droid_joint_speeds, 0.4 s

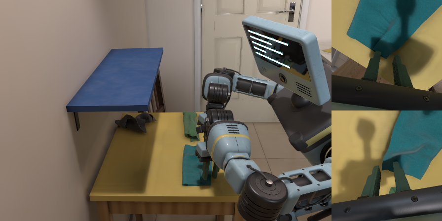R joints 136 30 -79 115 -87 100 145, 485 -91 39, 12 1 -99, 86 50 11, 25. L joints 138 34 -82 115 93 -98 11, 498 120 36, 13 1 -99, -93 -35 -13, 25. Torso joints 176. Base. Camera 563 1013 715, 7 -90 -44, -100 -6 -5

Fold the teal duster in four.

[0.17, -0.01, 0.01, -0.18, 0.23, 0.06, -0.71, 0.75, 0.19, 0.21, 0.14, -0.01, 0.21, -0.17, 0.13, 0.75, 0.001, 0.000, 0.000, 0.000]
